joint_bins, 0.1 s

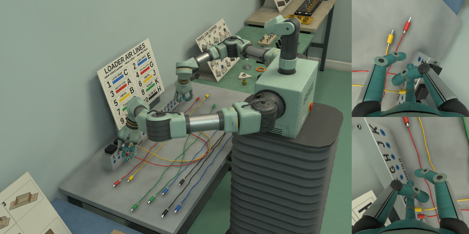R joints 89 26 -101 86 -146 108 81, 606 -206 91, 23 -32 -92, -54 74 -40, 29, tips 0 29 103, 17 9 146, -17 9 147. L joints 92 42 -106 87 -140 96 75, 604 347 92, 23 32 -92, 53 75 39, 29, tips 0 -29 102, 17 -10 146, -17 -9 146. Torso joints 392. Base. Camera -312 1406 1160, 43 -72 -54, -87 -49 -5

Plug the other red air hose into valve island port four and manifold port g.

127 131 128 121 128 132 135 52 128 128 128 128 128 128 128 128 128 126 125 128 118 128 135 139 51 128 128 128 128 128 128 128 128 128 128 128 128 128
